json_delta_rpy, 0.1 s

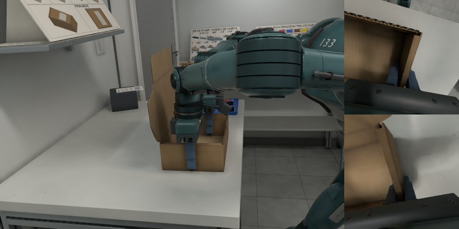R 424 -39 24, 1 0 -100, 2 -100 0, 13. L 440 191 25, 0 1 -100, -1 100 1, 16. Base. Camera 298 901 387, 24 -92 -31, -97 -23 -8

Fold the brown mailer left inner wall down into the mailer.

{"right": {"grip": 0.20}, "left": {"position": {"x": -0.1, "y": -0.3, "z": 0.1}, "grip": 0.20}}
